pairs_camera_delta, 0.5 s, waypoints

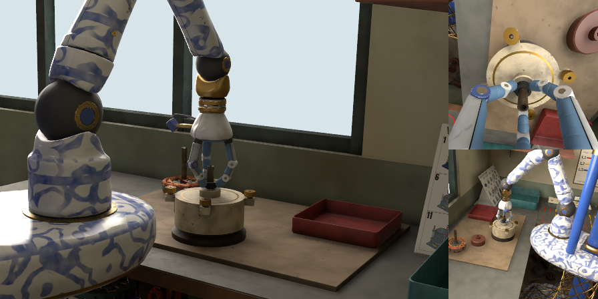R -30 66 1447, -3 98 18, 73 -10 68, 24, tips 0 -20 146, 17 10 146, -17 10 146. Base. Camera 473, 3 -98 -19

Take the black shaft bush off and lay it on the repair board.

position x=+0 y=-11 z=-2 grip=-15 thumb thumb_x=+0 thumb_y=+12 thumb_z=-5 index index_x=-16 index_y=-10 index_z=-9 middle middle_x=+16 middle_y=-9 middle_z=-9 | base forward=+0 left=+0 turn_left=+0.0
